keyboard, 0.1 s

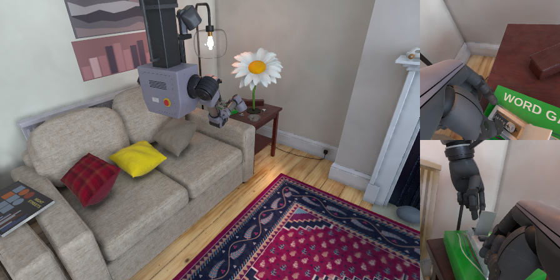R 100 769 1863, -47 73 50, 9 -52 85, 0, tips 21 44 80, 20 43 123, 5 44 75, -11 40 66, -27 38 60. L 48 744 1982, 29 92 -25, -7 -25 -97, 12, tips 15 -27 124, 22 -66 125, 5 -44 74, -11 -40 66, -27 -37 59. Base. Camera 1315, -2 50 87, 100 5 0

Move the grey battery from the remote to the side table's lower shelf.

L> r1 s2 i1 e4 j1 z3
